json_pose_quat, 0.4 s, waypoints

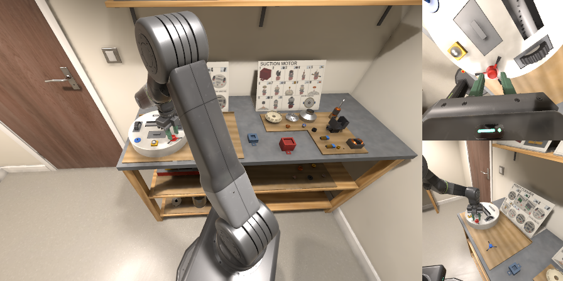R 367 423 109, 0 -3 -100, 99 -15 0, 36. Base. Camera -95 34 683, 63 26 -73, 38 -92 0
{"arm": {"position": [0.367, 0.423, 0.109], "rotation": [0.011, 0.757, 0.653, -0.012], "gripper": 0.036}, "base": [0.000, 0.000, 0.000]}

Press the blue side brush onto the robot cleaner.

{"arm": {"position": [0.395, 0.366, 0.122], "rotation": [0.008, 0.765, 0.644, -0.007], "gripper": 0.040}}
